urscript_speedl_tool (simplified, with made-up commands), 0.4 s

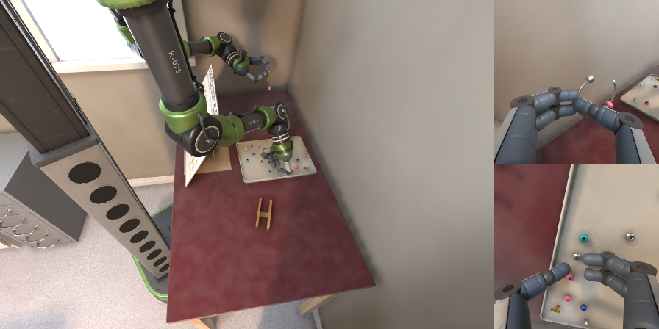R 143 714 571, 1 100 -2, -53 2 85, 16, tips 0 -17 130, 12 16 131, -12 16 130. L 102 501 935, 97 14 -20, -24 47 -85, 0, tips 0 3 129, 12 -6 132, -12 -6 132. Base. Camera 732, 2 77 64, 100 -2 0

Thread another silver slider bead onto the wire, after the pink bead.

right: speedl(in_tool([0.001, 0.002, 0.021, 0.01, 0.01, -0.01]), a=5)
right: rq_move(223)
right: set_thumb([0.000, 0.000, 0.000])
right: set_index([0.000, 0.000, 0.000])
right: set_middle([0.000, 0.000, 0.000])
left: speedl(in_tool([0.000, 0.000, 0.000, 0.00, 0.00, 0.00]), a=5)
left: rq_move(255)
left: set_thumb([0.000, 0.000, 0.000])
left: set_index([0.000, 0.000, 0.000])
left: set_middle([0.000, 0.000, 0.000])
set_base([0.000, 0.000, 0.000])
